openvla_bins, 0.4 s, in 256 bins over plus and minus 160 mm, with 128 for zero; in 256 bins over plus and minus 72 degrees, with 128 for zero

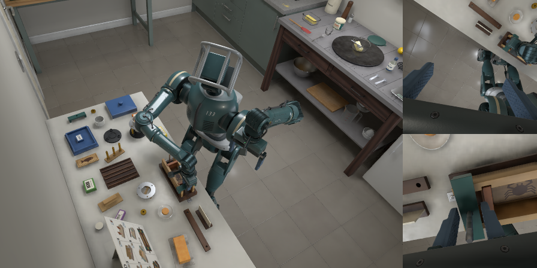R -76 263 1541, -9 64 76, -51 -69 52, 35. L 162 88 1123, -9 64 76, -76 -54 37, 110. Base. Camera 1449, 9 -64 -76

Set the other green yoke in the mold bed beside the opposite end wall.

129 109 107 128 129 129 98 128 128 128 128 128 128 255 128 128 128
